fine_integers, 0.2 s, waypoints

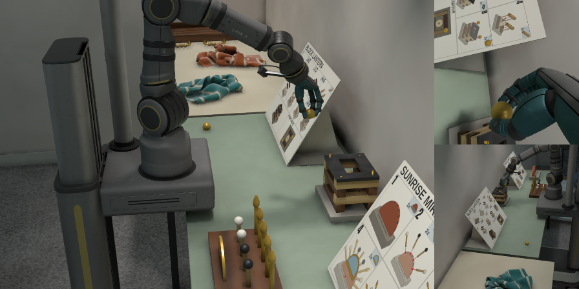R 444 66 223, 6 -21 -98, 78 63 -9, 21, tips 12 23 104, 17 56 105, 3 57 105. Base. Camera 100 -1430 836, 6 91 -42, 100 -8 -3
44403,6649,22324,12755,26992,-2528,2132,1159,2255,10405,1737,5639,10501,294,5656,10541,0,0,0

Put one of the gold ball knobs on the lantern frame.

49322,0,20545,11350,27923,-1396,713,1306,4150,9813,1762,4365,10128,367,4946,10233,84,4,1
